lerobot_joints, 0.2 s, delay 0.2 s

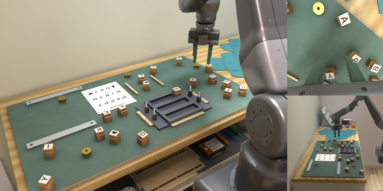R joints 19 47 74 0 59 29, 571 -245 99, 0 1 -100, -74 -67 0, 42. Torso joints 482. Base. Camera -143 423 528, 74 -42 -52, -51 -86 -3
{"j1.pos": 19.1, "j2.pos": 46.9, "j3.pos": 74.2, "j4.pos": 0.4, "j5.pos": 58.9, "j6.pos": 28.5, "grip.pos": 38, "t1.pos": 482.0, "forward.pos": 0.0, "left.pos": 0.0, "turn_left.pos": 0.0}

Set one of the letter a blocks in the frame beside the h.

{"j1.pos": 24.5, "j2.pos": 54.3, "j3.pos": 61.9, "j4.pos": 0.3, "j5.pos": 63.8, "j6.pos": 6.2, "grip.pos": 38, "t1.pos": 482.0, "forward.pos": 0.0, "left.pos": -0.1, "turn_left.pos": 0.0}
